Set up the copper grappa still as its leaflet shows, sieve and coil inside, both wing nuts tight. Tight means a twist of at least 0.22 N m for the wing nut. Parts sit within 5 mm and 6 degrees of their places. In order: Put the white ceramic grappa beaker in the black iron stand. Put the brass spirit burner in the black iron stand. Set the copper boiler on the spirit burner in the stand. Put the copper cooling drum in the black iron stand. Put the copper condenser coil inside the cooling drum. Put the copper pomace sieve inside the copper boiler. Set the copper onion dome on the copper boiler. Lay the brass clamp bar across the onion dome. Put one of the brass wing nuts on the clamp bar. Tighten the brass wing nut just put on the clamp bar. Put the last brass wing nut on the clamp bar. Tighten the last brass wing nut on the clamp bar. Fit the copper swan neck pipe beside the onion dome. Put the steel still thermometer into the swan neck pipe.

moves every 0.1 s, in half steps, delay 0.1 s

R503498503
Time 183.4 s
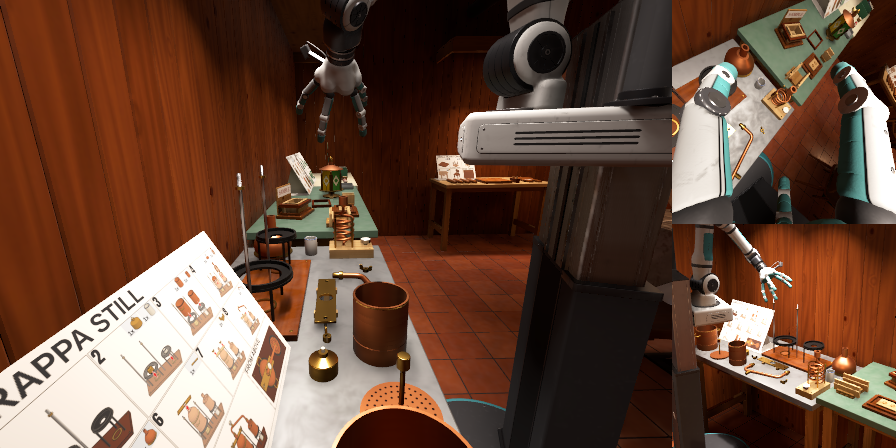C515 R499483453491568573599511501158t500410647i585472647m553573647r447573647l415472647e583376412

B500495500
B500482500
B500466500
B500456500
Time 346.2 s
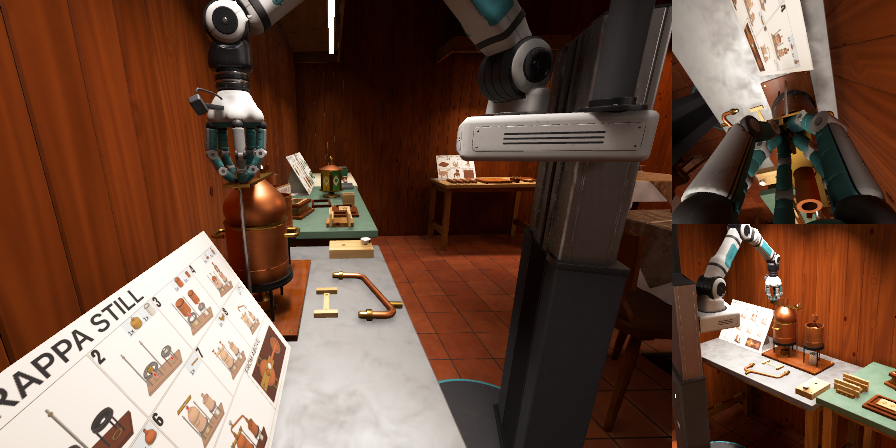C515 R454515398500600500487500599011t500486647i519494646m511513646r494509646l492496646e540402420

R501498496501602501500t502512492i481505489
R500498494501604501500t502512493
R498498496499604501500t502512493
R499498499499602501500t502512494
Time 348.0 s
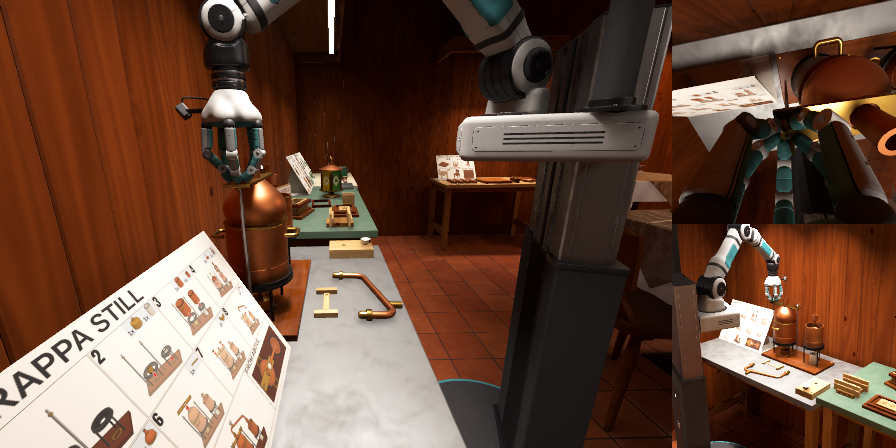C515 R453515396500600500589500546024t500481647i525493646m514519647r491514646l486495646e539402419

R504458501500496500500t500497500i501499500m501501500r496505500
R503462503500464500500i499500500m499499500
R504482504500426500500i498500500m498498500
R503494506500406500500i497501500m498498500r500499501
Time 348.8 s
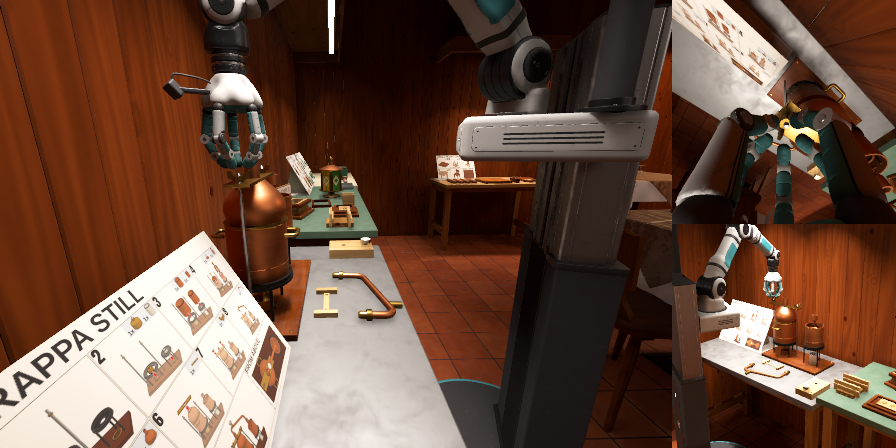C515 R453508397500600500504500600029t500477647i523493647m513519647r486518647l479493646e542400420

R502498504500400500500
R500498503500398500500
R500496503500398500500
R501496501500400500500
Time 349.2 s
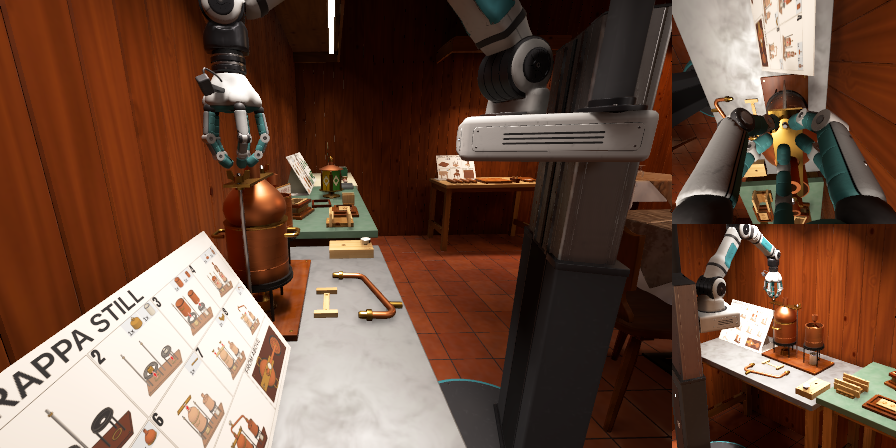C515 R452508397500600500432500574029t500477647i521493646m513519647r486518647l479493646e541400421

R501496501500400500500
R501496499500398500500
R501498499500398500500
R503498500500400500500
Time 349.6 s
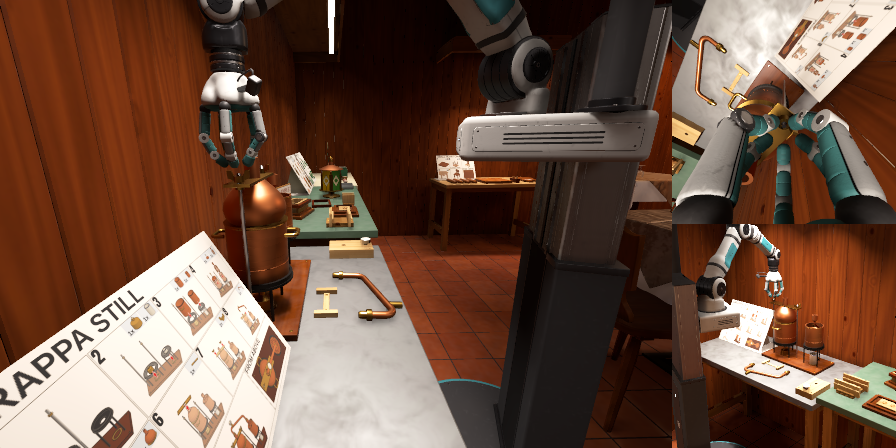C515 R452508397500600500400500505029t500477647i521493646m513519647r486518647l479493646e541400420

R504498501500400500500
R504498501500400500500
R504498501500400500500
R504498501500398500500
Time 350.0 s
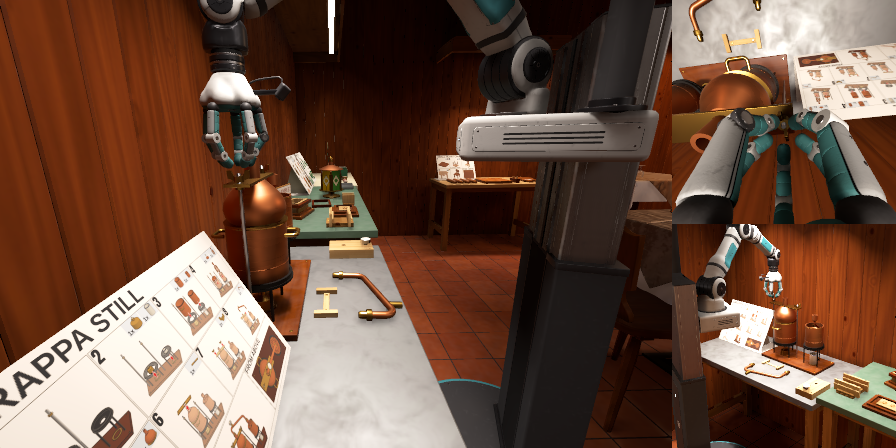C515 R452508397500600500425500434029t500477647i521493646m513519647r486518647l479493646e541400420

R504498501500398500500
R504498501500400500500
R504498504500400500500
R504498504500398500500
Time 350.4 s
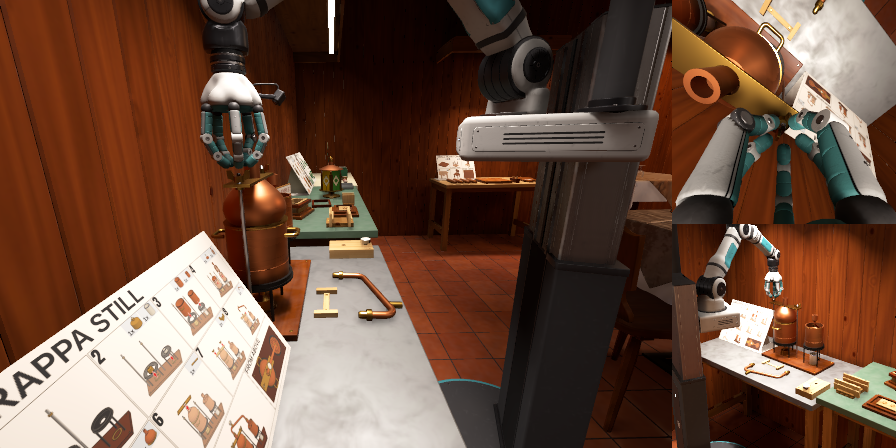C515 R453508397500600500492500400029t500477647i521493646m513519647r486518647l479493646e542400420

R503498506500398500500
R502500504500400500500
R502500504500400500500
R502500504500400500500
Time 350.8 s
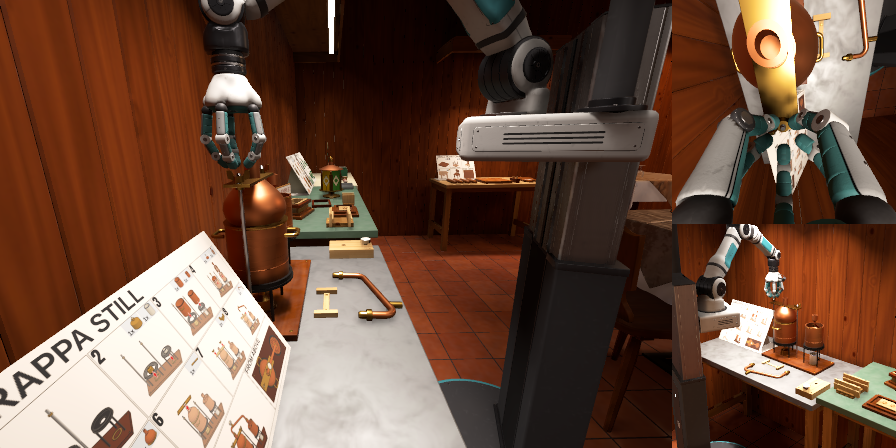C515 R453508398500600500564500423029t500477647i521493646m513519647r486518647l479493646e541400421

R500498506499400501500
R499498504499398501500
R500502503500418500500
R501510501500460500500
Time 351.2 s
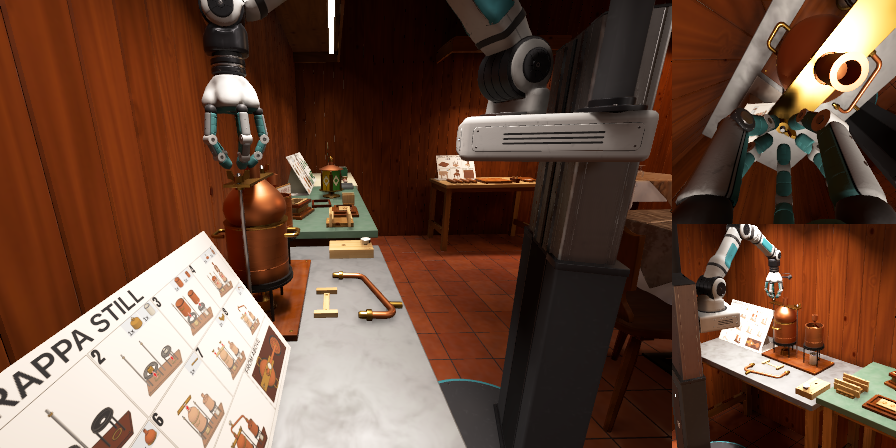C515 R452509398500600500599500485029t500477647i521493646m513519647r486518647l479493646e541400421

R501518501
R504526501
R504524501500522500500
R506512503500562500500
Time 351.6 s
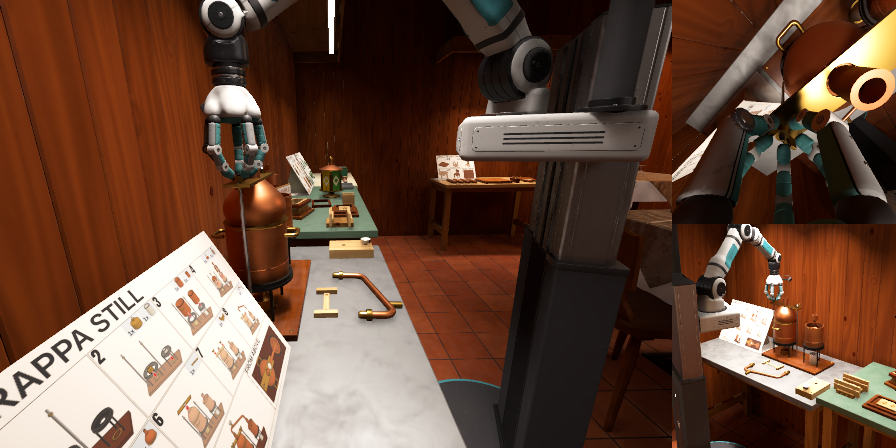C515 R452514398500600500598500482029t500477647i521493646m513519647r486518647l479493646e539402420

R507502501500590500500
R508498500500600500500
R510498498500600500500
R507498498500600500500
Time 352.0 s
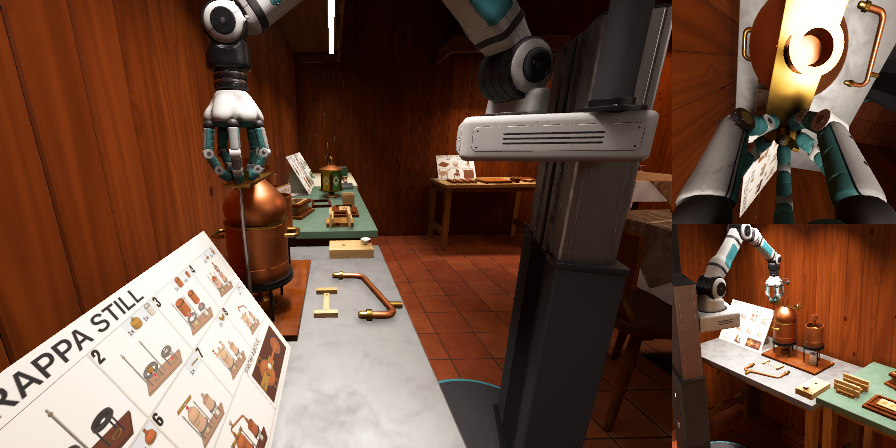C515 R453515398500600500562500422029t500477647i521493646m514517647r486518647l478493646e539402420

R506498497500602500500m498501500
R504498496500602500500l500501500
R504496496500602500500
R503496497500600500500
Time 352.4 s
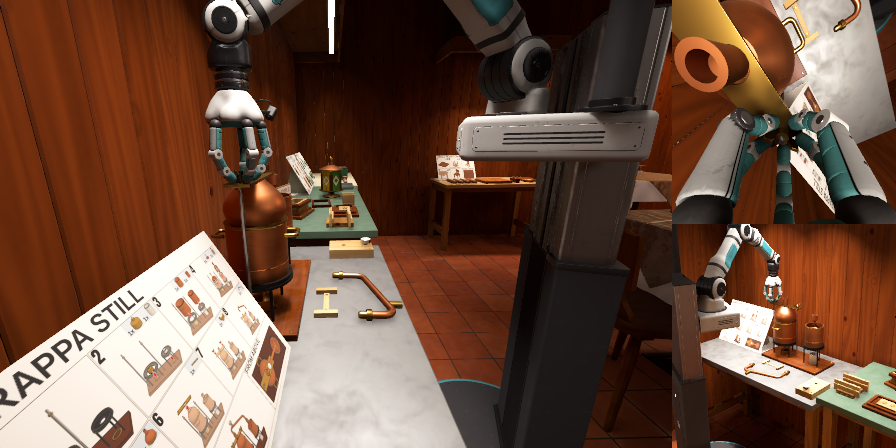C515 R454515397500600500489500401029t500477647i521493646m514517647r486518647l478493646e540402420

R503498497500600500500m497502500
R501498496500602500500l500499500
R500498497500602500500
R499498499500600500500m497502500
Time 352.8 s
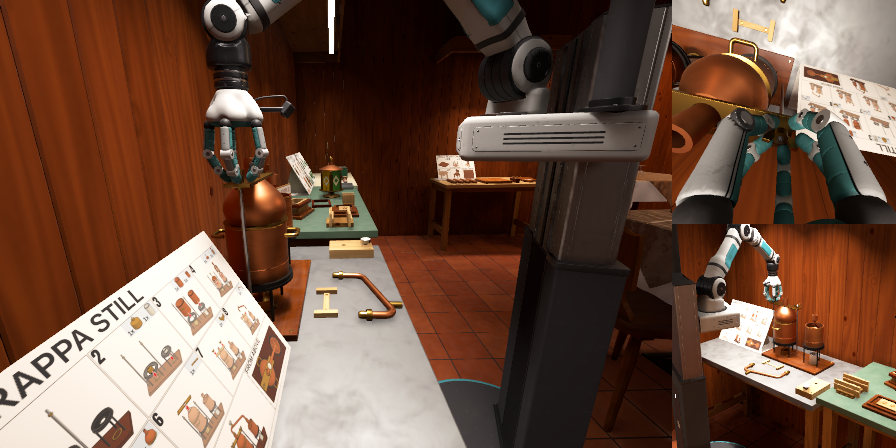C515 R453515396500600500423500437029t500477647i521493646m514518647r486518647l478493647e539402420

R499498499500600500500l501500500
R500498500500602500500
R499498501500602500500
R499498501500602500500
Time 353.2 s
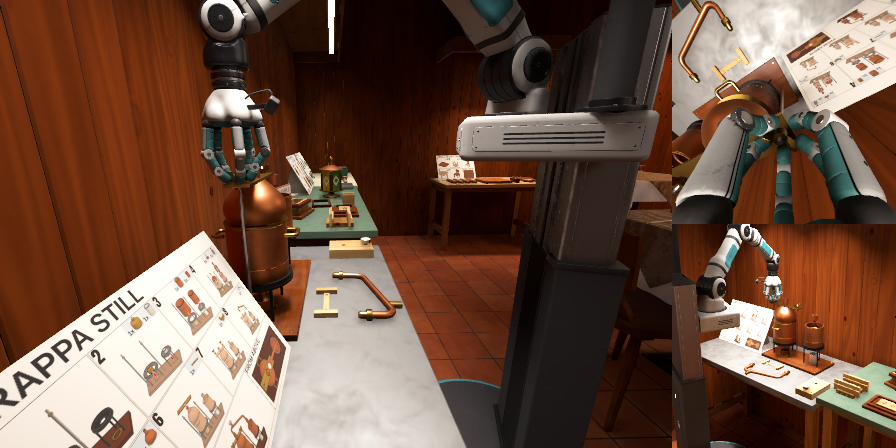C515 R452515396500600500400500509030t500477647i521493646m513519647r486518647l478493647e539403419

R499498501501600501500m498500499
R500498503501600501500
R499498504500602500500
R499498504500602500500l502499500
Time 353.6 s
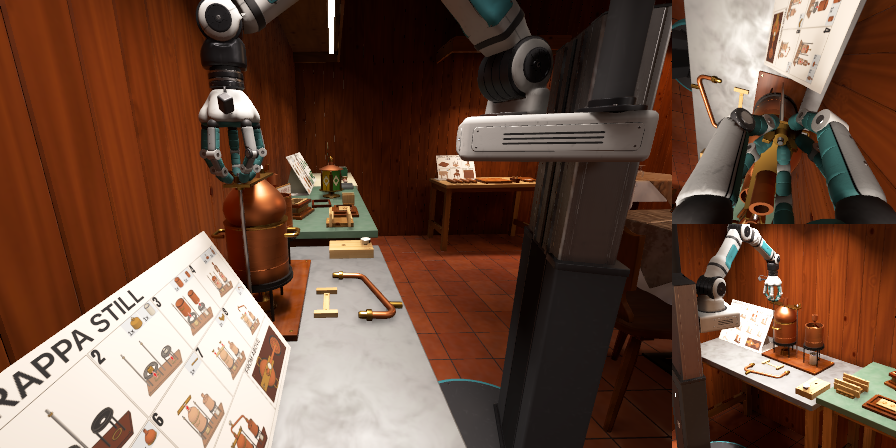C515 R451515396500600500435500576030t500477647i521493646m513520647r486518647l478494647e538403419

R500498506499600501500m498499499
R502498504499600501500
R502498504500602500500
R503498506500602500500m498498499
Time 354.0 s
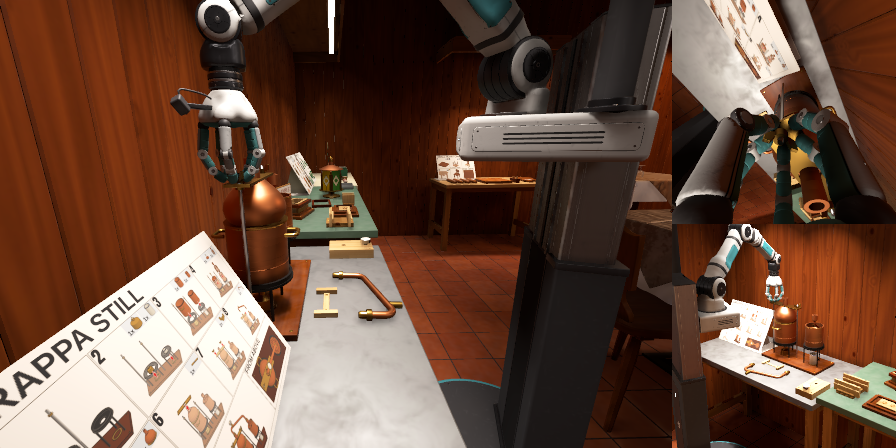C515 R451515397500600500507500600030t500477647i521493646m513520647r486518647l479494647e538404420

R503498506500602500500l501498499
R504498504500600500500
R504498504501600501500
R504496504501594501500
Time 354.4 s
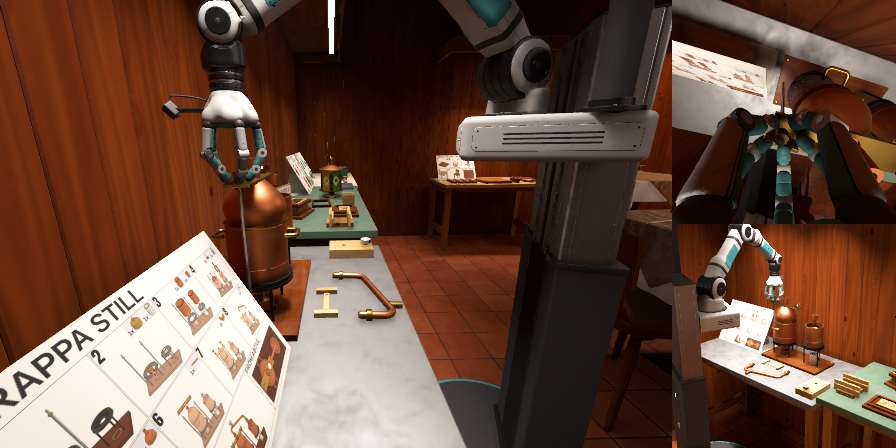C515 R451515398500600500575500566030t500477647i521493646m514519647r486518647l479493646e538403420

R504496501500558500500m497498499
R503498500500520500500
R501498501m497497499
hold
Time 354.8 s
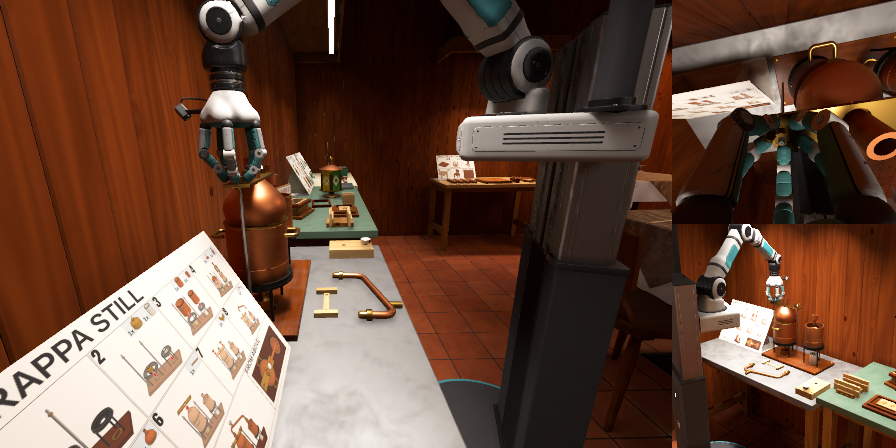C515 R451515398500600500589500545030t500477647i521493646m514519647r486518647l479493646e538403420

R503494500
R503474500m497497498l501499500
R503458500499494501500m496498498
R503466500499456501500
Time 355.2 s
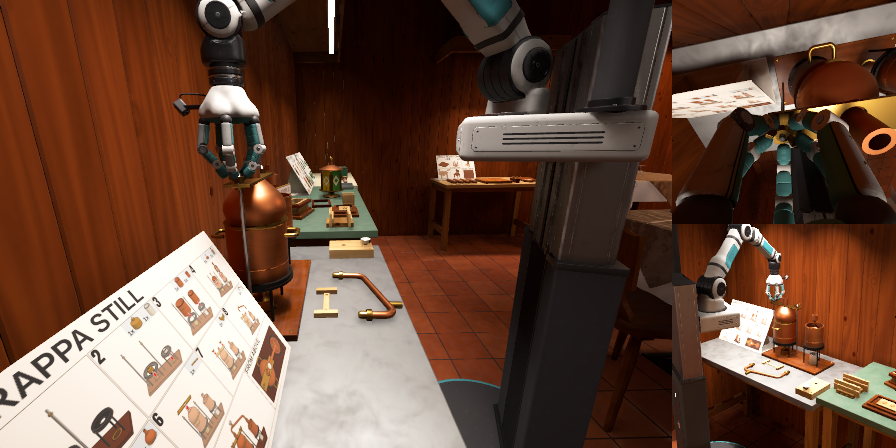C515 R451510398500600500588500547028t500477647i521493646m512516646r486518647l479492646e540401420

R503486500500416500500m500501500
R501496499501400499500m502501501l500501500
R503498497500398500500m503502501l499501500
R504496498500396500500
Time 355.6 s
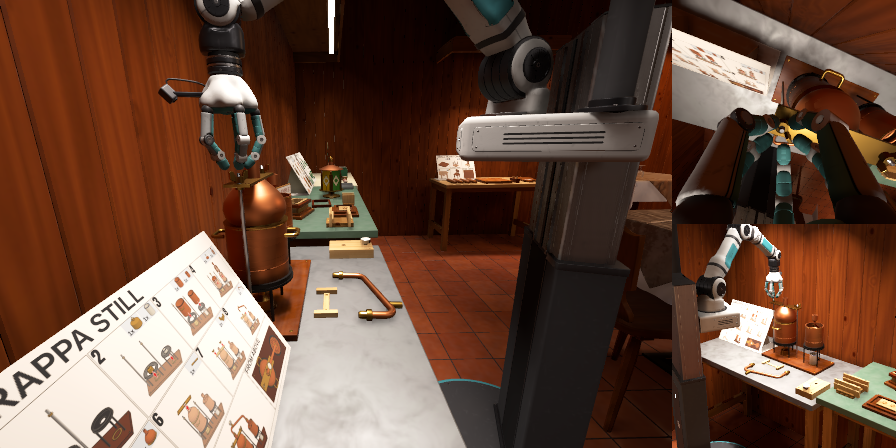C515 R451509397500600500537500593028t500477647i521493646m512517646r486518647l479493646e540401420

R506494500500396500500
R506496500500396500500
R506496500500396500500
R506496500500398500500
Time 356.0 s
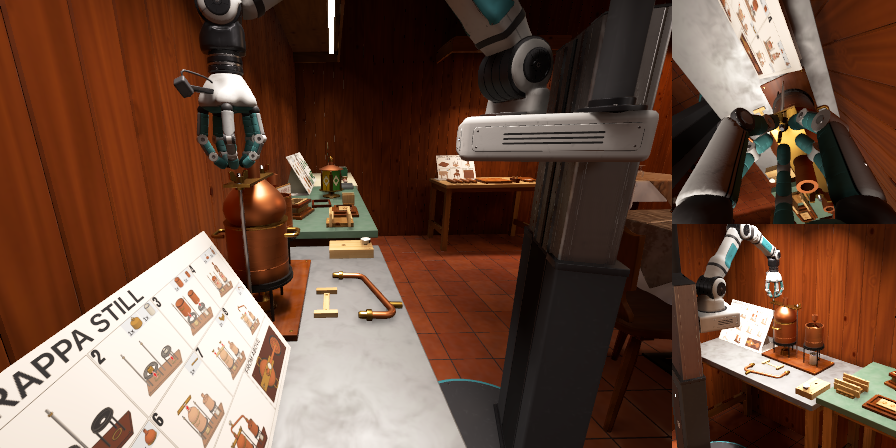C515 R451508397500600500459499591029t500477647i521493646m513518646r486518647l478493646e541401420

R504496501499398499500
R504498501499396499500
R503498503500396500500
R504498501500396500500
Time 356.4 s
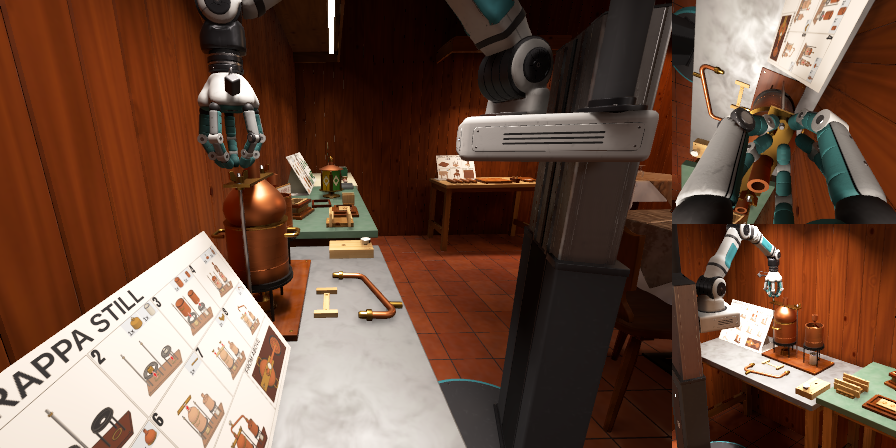C515 R452508397500600500406500535029t500477647i521493646m513518646r486518647l478493646e541401420

R504496501500396500500
R504496501500396500500
R503498503500398500500
R501498501500398500500
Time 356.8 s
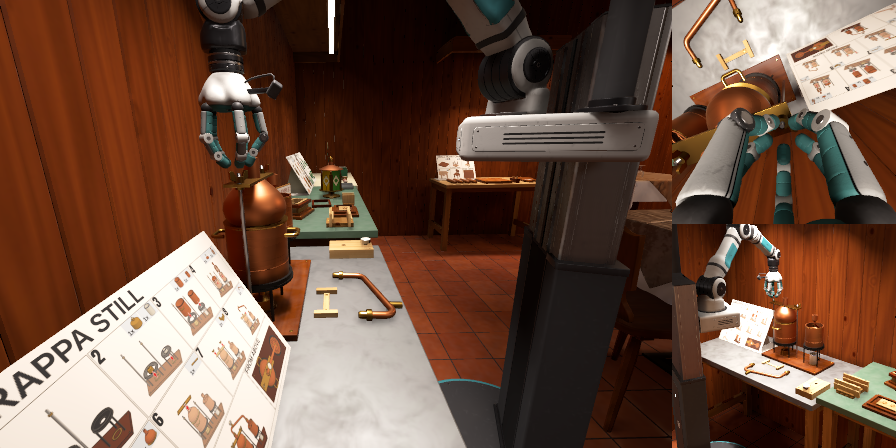C515 R452508397500600500409500458029t500477647i521493646m513518646r486518647l478493646e541401420

R503498500500396500500
R503498500500396500500
R503498500500396500500
R504498501500396500500
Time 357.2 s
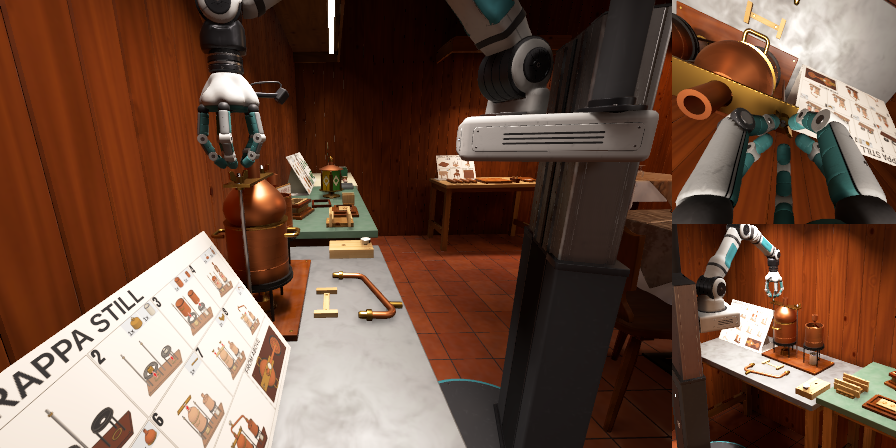C515 R452508397500600500467500406029t500477647i521493646m513518646r486518647l478493646e541401420

R506500500500396500500
R504500498500398500500
R506500500500398500500
R506498500500396500500
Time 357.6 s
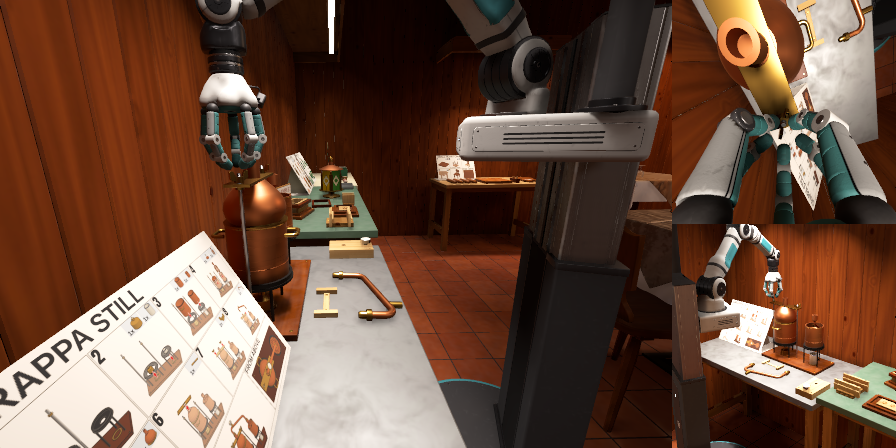C515 R452508396500600500544500410029t500477647i521493646m513518646r486518647l478493646e541401420

R507498501499396501500
R506498503499396501500
R506498503500396500500
R506500503500398500500
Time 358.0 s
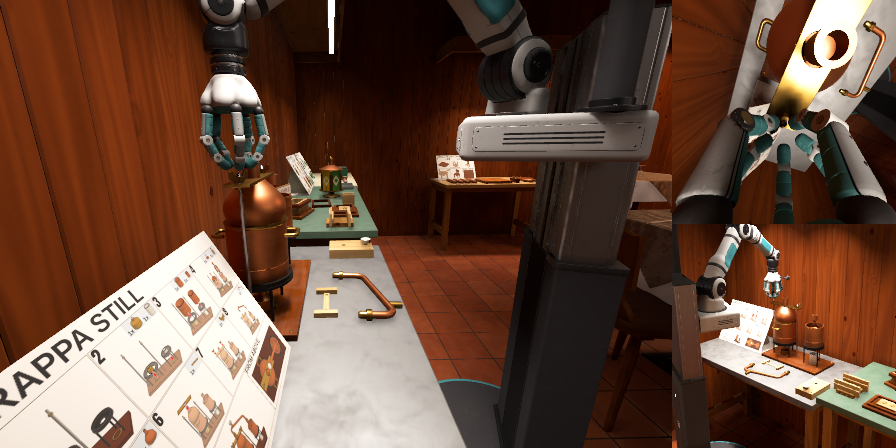C515 R453509396500600500595500469029t500477647i521493646m513518646r486518647l478493646e541400420

R506504503500424500500
R504510504500466500500
R504520501500492500500
R504528501
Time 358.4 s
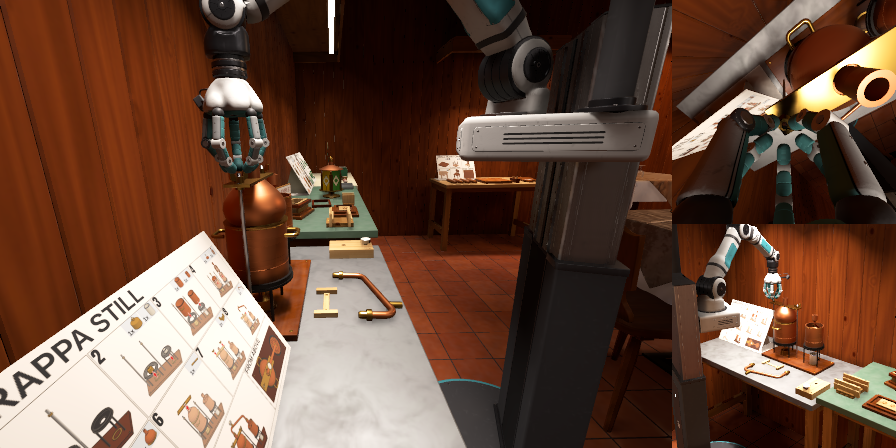C515 R453512396500600500600500504029t500477647i521493646m513518646r486518647l478493646e541401420

R503522500500528500500
R500508500500570500500
R499498499499596501500
R499498499499604501500
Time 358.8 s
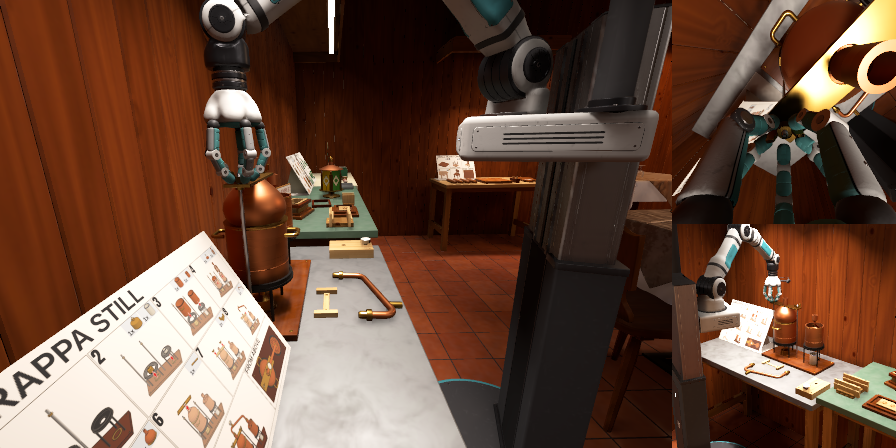C515 R453515396500600500592500460029t500477647i521493647m513518646r486518647l478494646e539402419

R497498500500604500500
R499498501500604500500l501498500
R499498501500604500500
R499498501500604500500l502498500
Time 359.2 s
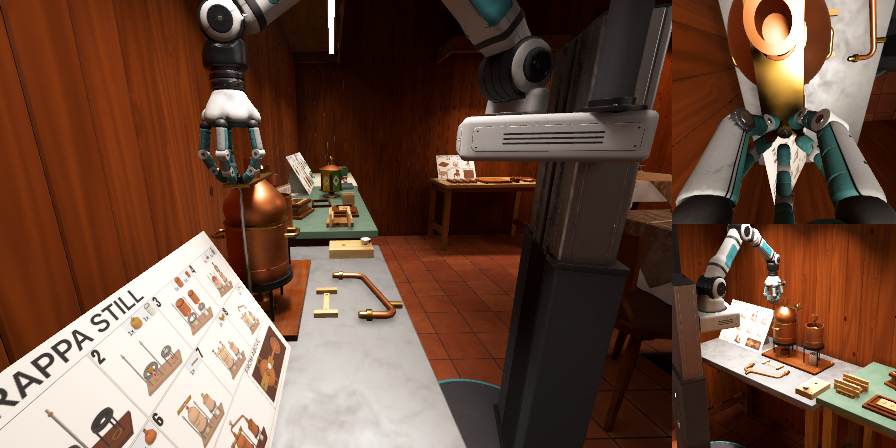C515 R452515396500600500535500406029t500477647i522492647m513518646r486518647l478494647e539403419

R499498504500604500500i500502500
R500498506500604500500l502499500
R500498506500604500500
R502498504500604500500
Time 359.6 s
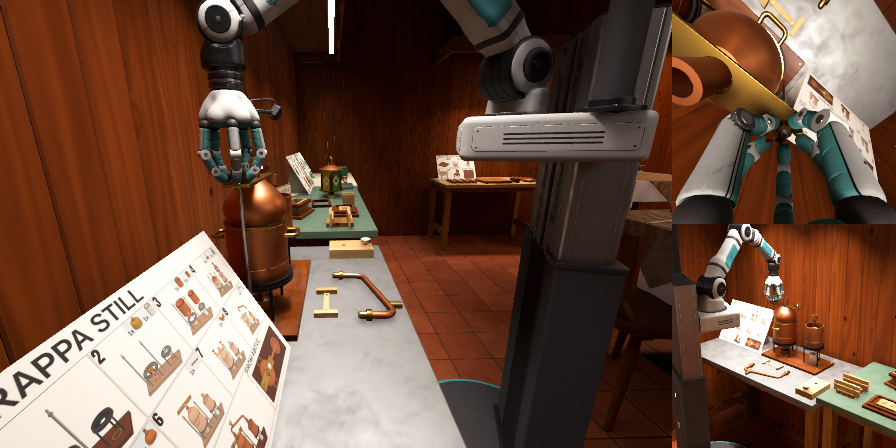C515 R451515397500600500458500409029t500477647i522492647m513518646r486518647l478493647e538403419

R502498504500604500500i499503499
R503498506500604500500
R503498506500604500500l503499499
R504498504500604500500
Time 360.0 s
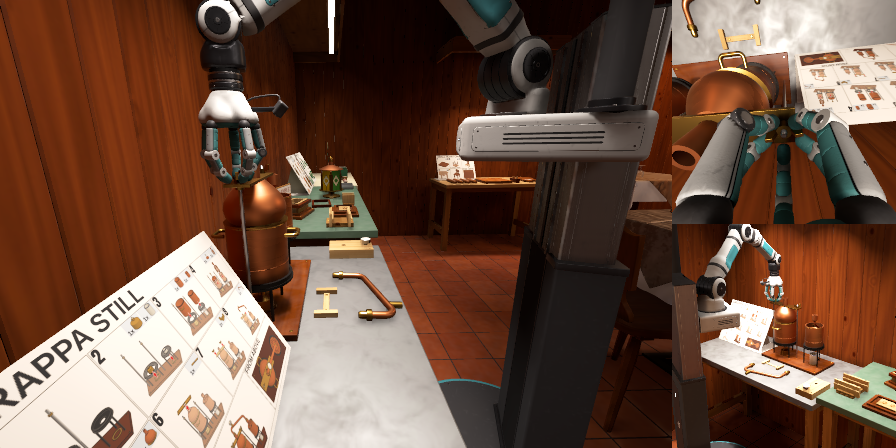C515 R451515398500600500406500467029t500477647i521493646m513518646r486518647l478493647e538404420

R504498504499604501500
R506498505499604501500
R507498504500604500500i500502500
R507498504500604500500
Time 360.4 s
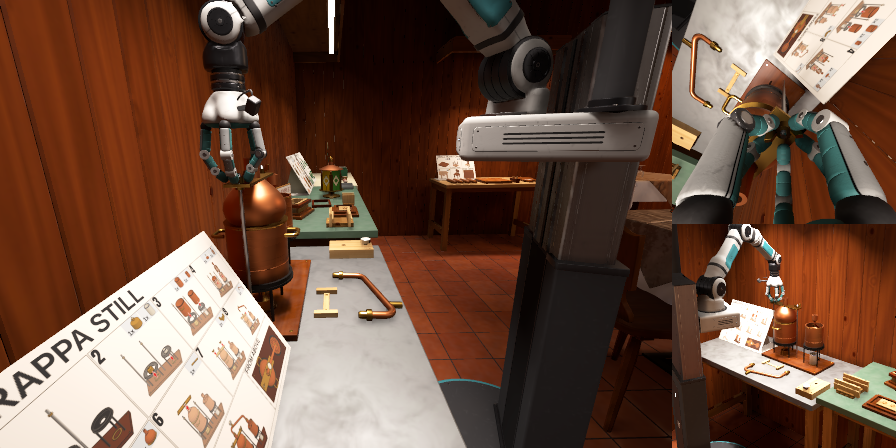C515 R451515398500600500410500545029t500477647i521494646m513518646r486518647l478493647e538403420

R507498501500604500500l503500499
R507496501500604500500
R507498501500604500500
R507498498500604500500
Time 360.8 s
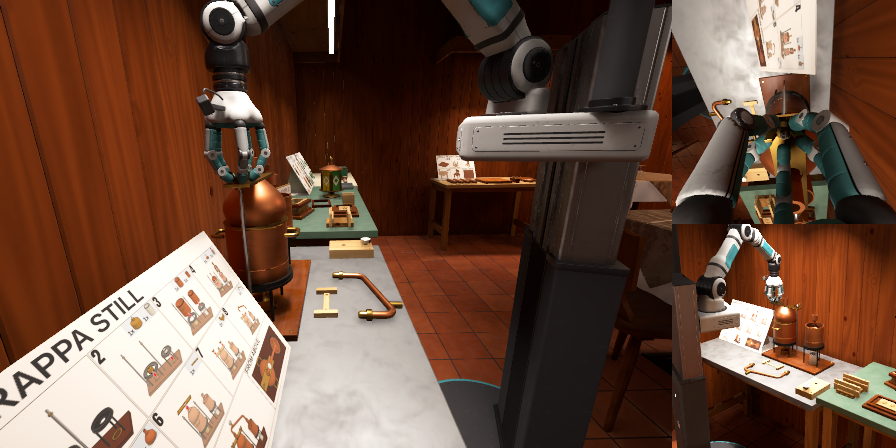C515 R453515398500600500469500595029t500477647i521494646m513518646r486518647l478493647e539402420

R507498498500602500500i500501500l504499499
R507498498501602501500i500499500
R506496497501604501500l504499498
R504496496499604501500
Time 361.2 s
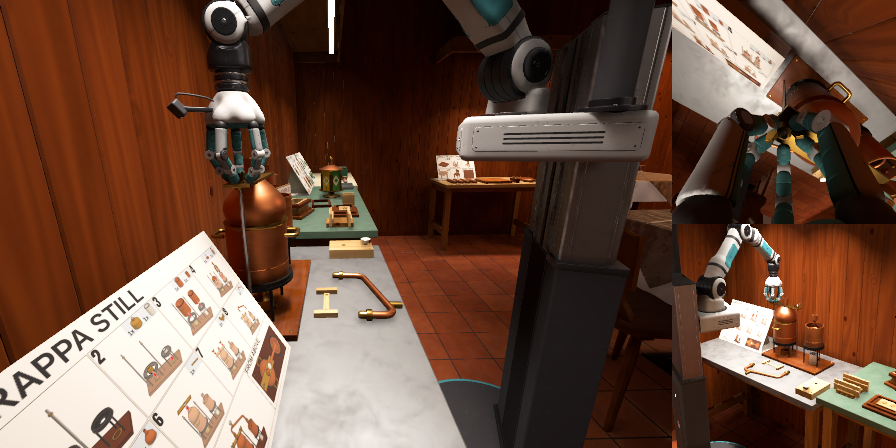C515 R453515398500600500546499589029t500477647i522494647m513518646r486518647l479494647e539402420

R503498497499604501500
R501498499500592500500l503498499
R501496499500552500500
Rl502498499
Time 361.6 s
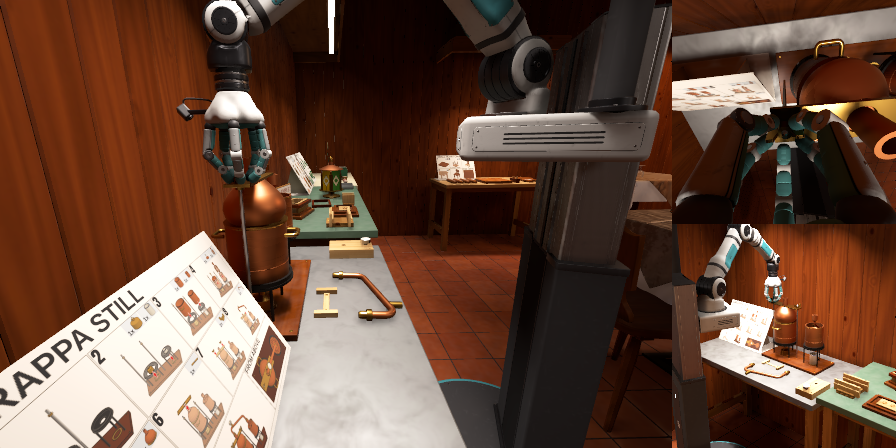C515 R453515397500600500589500545029t500477647i521493647m513518646r486518647l479494646e539402420

hold
hold
R503474503
R503456503500492500500
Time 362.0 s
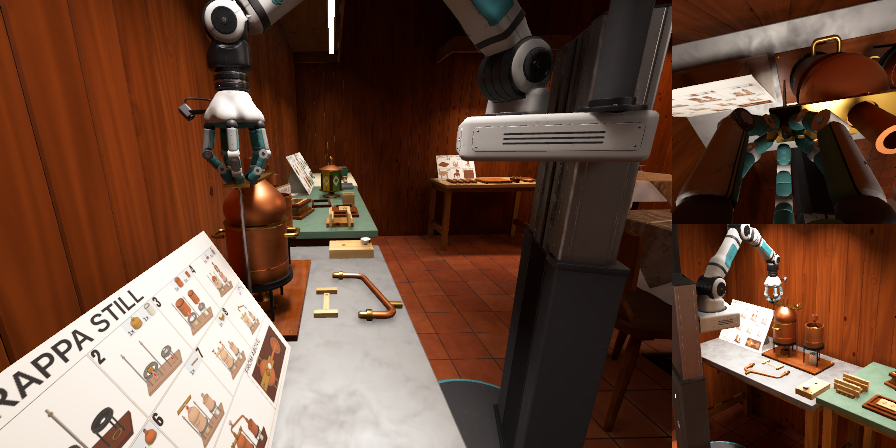C515 R453513397500600500589500545029t500477647i521493647m513518646r486518647l479493646e540401420

R502464504500456500500l502498500
R502486507500418500500l500499500
R502496507500402500500l499501501
R500498506500398500500l498502501
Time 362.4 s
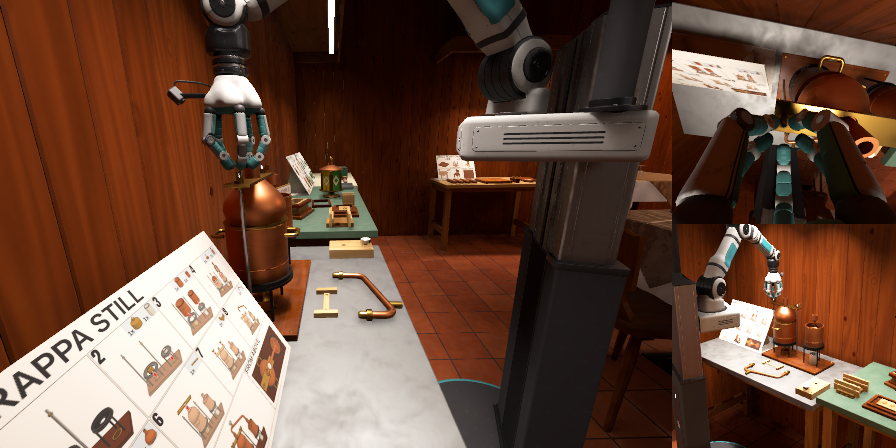C515 R453509398500600500555500583029t500477647i521493647m513518646r486518647l480492646e542400421

R499496504500398500500
R499496504500398500500
R500496503500398500500
R499496501500398500500
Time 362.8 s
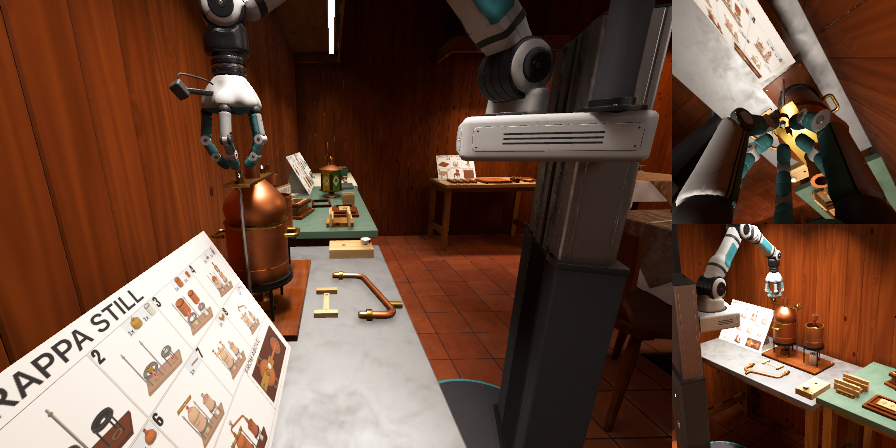C515 R452509398500600500480500598029t500477647i521493647m513518646r486518647l479493647e541400421

R497496500499398501500
R499496499500396500500
R499496499500396500500
R500498497500398500500
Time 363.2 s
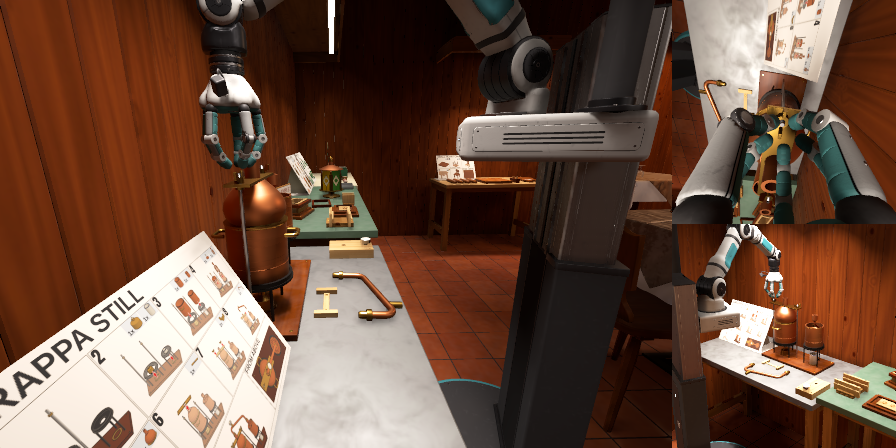C515 R451508398500600500416500554029t500477647i521493647m513518646r486518647l479493647e541401421

R501498499500398500500
R503498497500398500500
R504498496500398500500
R504498496500398500500
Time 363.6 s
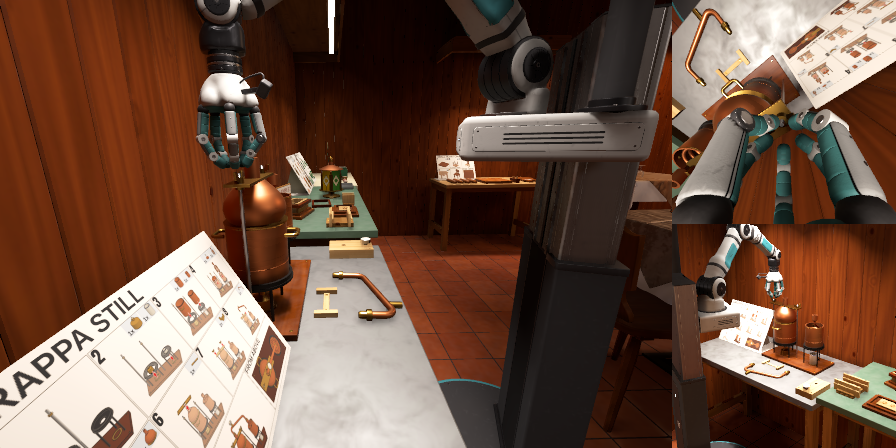C515 R451508397500600500402500479029t500477647i521493647m513518646r486518647l479493647e541401420

R506498497500398500500
R507498498500398500500
R507498498500398500500
R508500500500398500500
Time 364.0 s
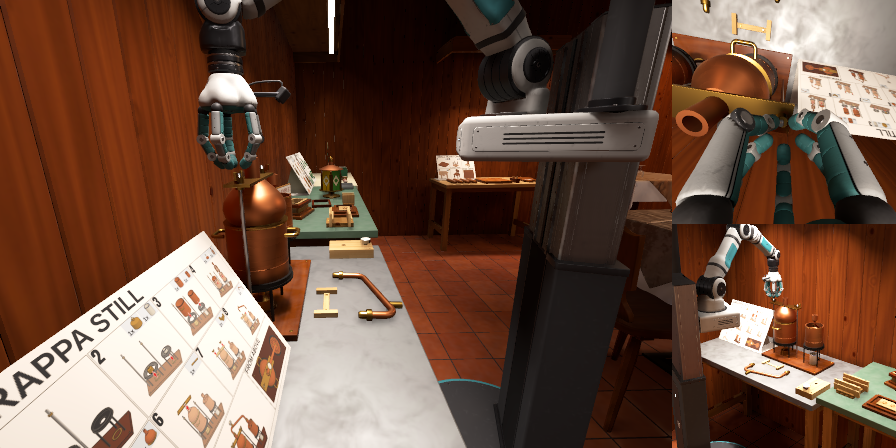C515 R452508396500600500445500416029t500477647i521493647m513518646r486518647l479493647e541401420

R509500502500398500500
R509500502500396500500
R507498504500396500500
R507498504500398500500
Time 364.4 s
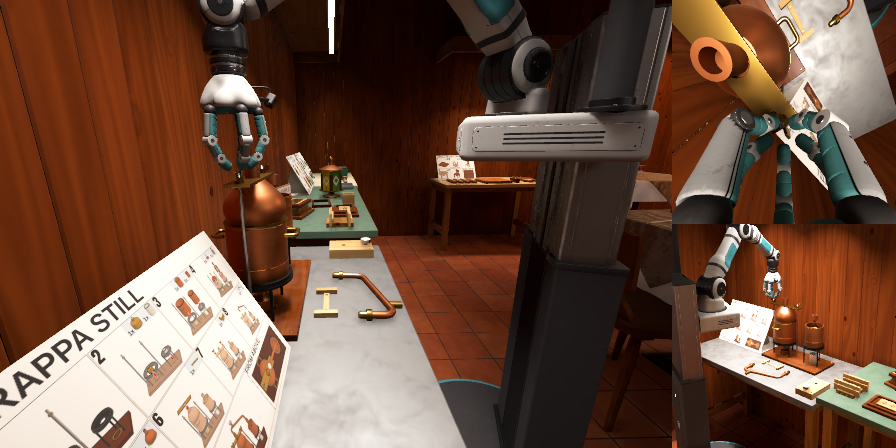C515 R453509396500600500522500402029t500477647i521493647m513518646r486518647l479493647e541400420

R506498505500398500500
R505500507500398500500
R506504505500426500500
R504512504500468500500
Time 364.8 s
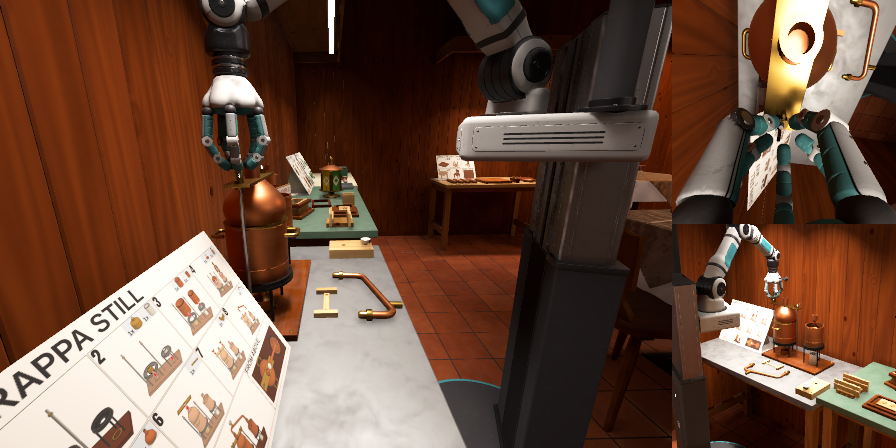C515 R453510397500600500579500439029t500477647i521493647m513518646r486518647l479493647e541400420

R504520501
R503526500
R503522500
hold
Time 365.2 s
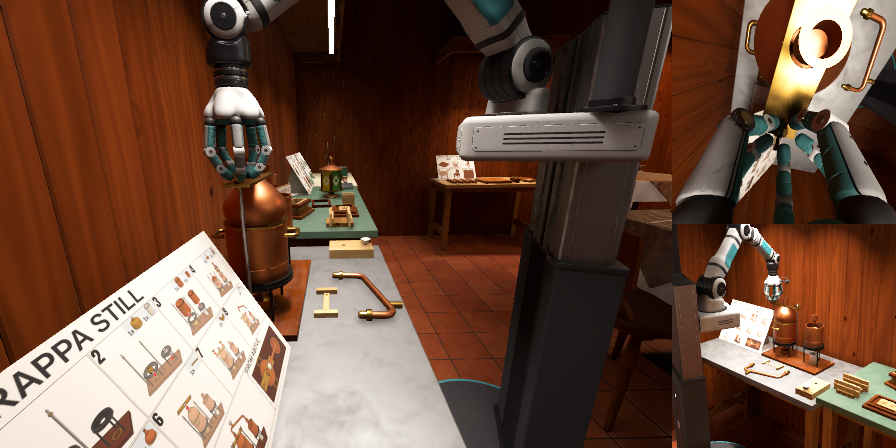C515 R453515397501600500581500442029t500477647i521493647m513518646r486518647l479493647e540402420

R503498503
hold
Rr501499500l501500500
Rt500504500i496501500m498497500r503497500l504501500
Rt500507500i493502500m496495500r504496500l505501500
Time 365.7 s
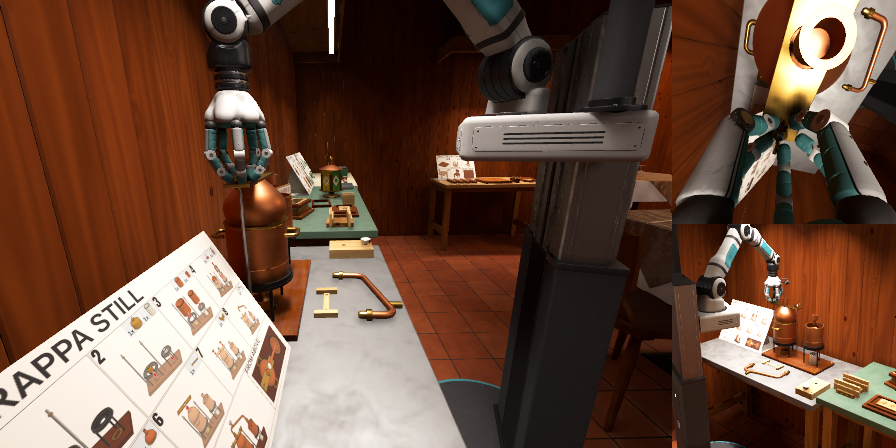C515 R453515397500600500581500441029t500478647i521493647m513518646r487518647l479493647e540402420

Rt500505500i493502500m494492500r504495500l505502500
Rt500500499m497496500r504495500l503501500
Rt500499499i494501499m497496500r503495499l501500499
Rt500509496i490502495m495493495r506492494l511503494
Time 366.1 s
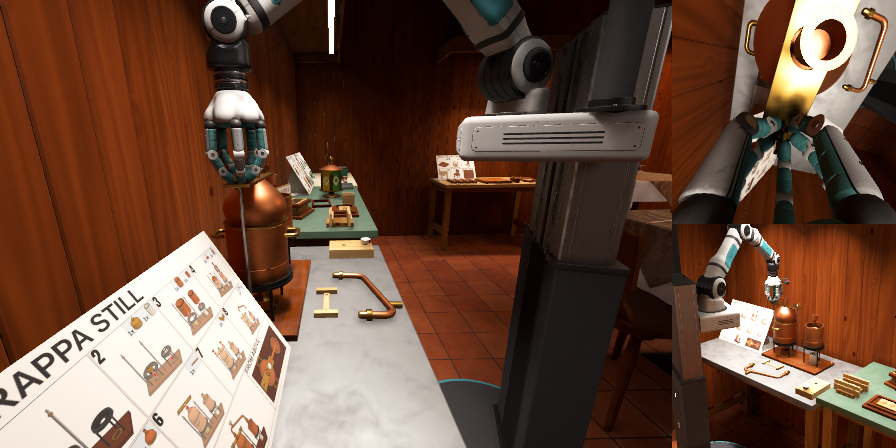C515 R453515397500600500581500441018t500480647i516495647m509512647r491513647l482495648e540402420

Rt500521490i478506485m487482485r513482484l525508484
Rt500529482i469509473m481474473r519474473l536511472
R503498500499526501500t500529480i468509472m482475473r519473472l537510470
R504496498499568501500i469509474r518473474
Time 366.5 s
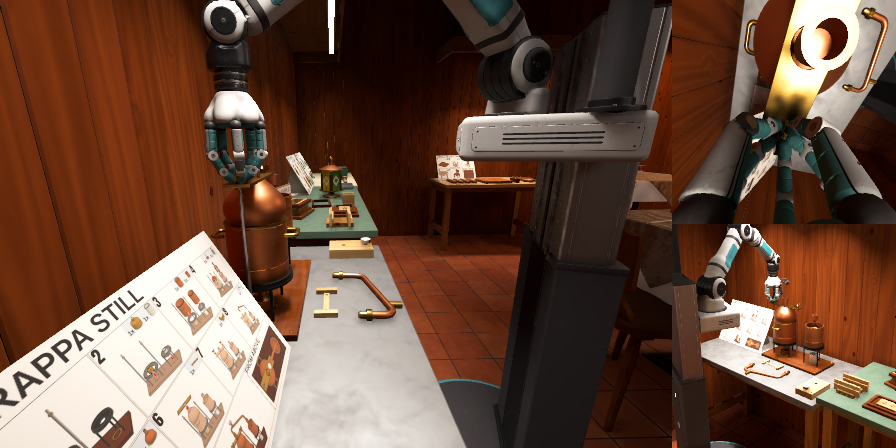C515 R453515397500600500579500439010t500483647i512497645m506508644r494510645l484497646e540402420

R504496496500594500500t500526483i472507478m483478478r515476478l533506475
R501496496500600500500t500527481i470508475m481478476r515473475l537503471
R501496496500602500500t500528481l536502472
R500496497500602500500r514473476
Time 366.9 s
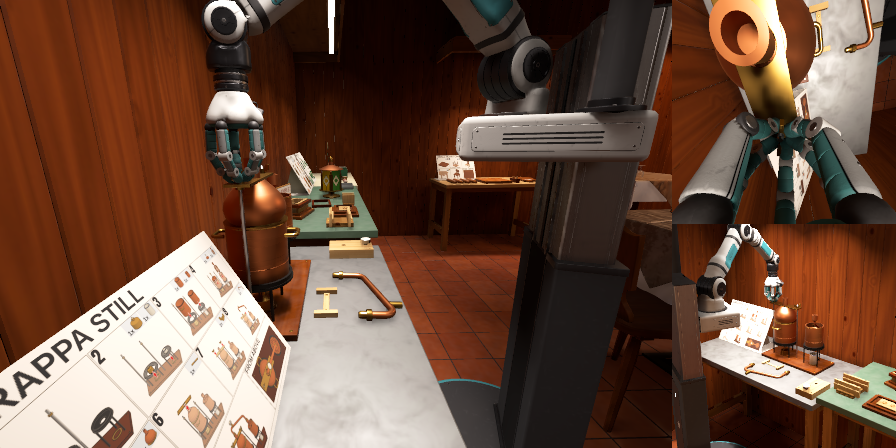C515 R453515396500600500522500402009t500483646i512498644m506507643r496510644l484499646e539402419

R500496497499602499500
R499496499497602500500t500528480l537502471
R499496499499600501500
R499496499500600500500m481479477r514474476l537501471
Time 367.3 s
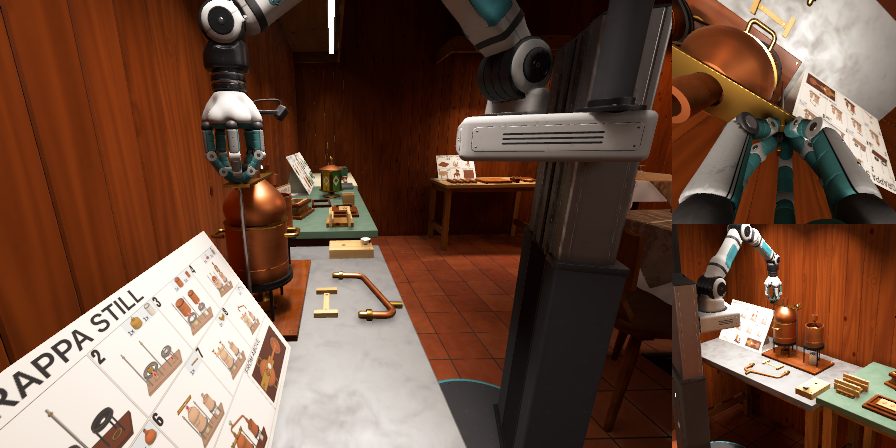C515 R452515396500600500447500415009t500482647i512498644m506507643r495510644l484499646e539403419

R497496500500602500500
R499496501499602501500
R499496501499602501500t500529480i470508476r513474477l538500470
R499496501499602501500
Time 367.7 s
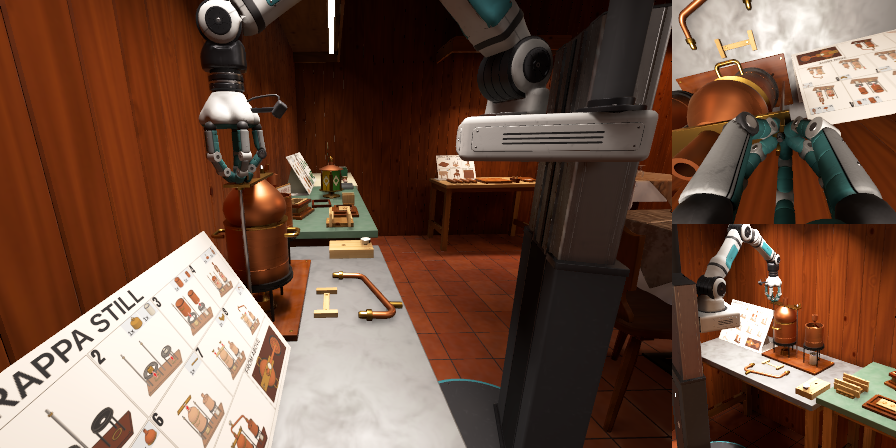C515 R451515396500600501403500477009t500482647i511498644m506507643r495510644l484498646e538404419

R500496503499600501500
R500494503499600501500
R500494503499602501500m481480478l538499470
R502496504500602503500
